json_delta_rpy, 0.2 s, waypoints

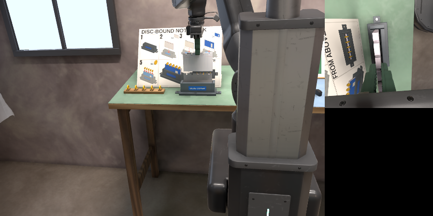R 607 218 197, 0 0 -100, -100 0 0, 8. Base. Camera -708 87 551, 88 21 -42, 20 -98 -7

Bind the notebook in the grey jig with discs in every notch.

{"arm": {"position": {"x": -1.2, "y": 4.8, "z": 0.1}, "rotation": {"roll": 0.3, "pitch": 0.2, "yaw": -0.1}, "grip": 0.00}, "base": {"forward": -0.2, "left": -0.1, "turn_left": 0.0}}
